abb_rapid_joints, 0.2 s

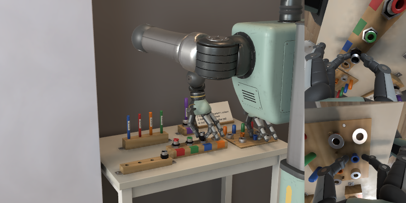R joints 100 38 -126 109 -61 2 -21, 453 -217 28, -8 -1 -100, -100 0 8, 31, tips 0 -25 144, 23 102 129, 0 24 146, -23 103 129. L joints 96 15 -113 95 -66 12 19, 481 30 65, -12 -7 -99, 86 49 -14, 21, tips 0 21 145, 23 -79 145, 0 -18 146, -23 -79 145. Torso joints 699. Base. Camera -890 857 647, 88 -39 -27, -41 -91 -2
T_ROB_R: MoveAbsJ [99.6,37.7,-125.8,109.3,-61.4,1.6,-21.3], vmax, fine, tool0;
T_ROB_R: g_MoveTo 31.4;
T_ROB_R: Set_thumb [0.0,-25.4,144.5];
T_ROB_R: Set_index [23.0,102.4,129.4];
T_ROB_R: Set_middle [0.0,23.7,146.3];
T_ROB_R: Set_ring [-23.0,102.8,128.9];
T_ROB_L: MoveAbsJ [96.0,14.9,-113.0,94.5,-65.6,11.5,19.3], vmax, fine, tool0;
T_ROB_L: g_MoveTo 20.7;
T_ROB_L: Set_thumb [0.0,20.7,144.6];
T_ROB_L: Set_index [23.0,-79.0,144.9];
T_ROB_L: Set_middle [0.0,-17.6,146.3];
T_ROB_L: Set_ring [-23.0,-79.0,145.0];
Set_torso [698.8];
Set_base [0.0,0.0,0.0];

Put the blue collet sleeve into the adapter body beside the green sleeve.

T_ROB_R: MoveAbsJ [99.6,37.7,-125.8,109.2,-61.4,1.7,-21.3], vmax, fine, tool0;
T_ROB_R: g_MoveTo 31.7;
T_ROB_R: Set_thumb [0.0,-25.8,144.4];
T_ROB_R: Set_index [23.0,102.5,128.9];
T_ROB_R: Set_middle [0.0,24.2,146.2];
T_ROB_R: Set_ring [-23.0,102.7,129.0];
T_ROB_L: MoveAbsJ [96.0,14.9,-113.0,94.7,-65.7,11.2,19.5], vmax, fine, tool0;
T_ROB_L: g_MoveTo 6.2;
T_ROB_L: Set_thumb [0.0,10.8,141.4];
T_ROB_L: Set_index [23.0,-78.7,145.1];
T_ROB_L: Set_middle [0.0,-2.1,141.2];
T_ROB_L: Set_ring [-23.0,-78.7,145.1];
Set_base [0.0,-0.1,0.0];
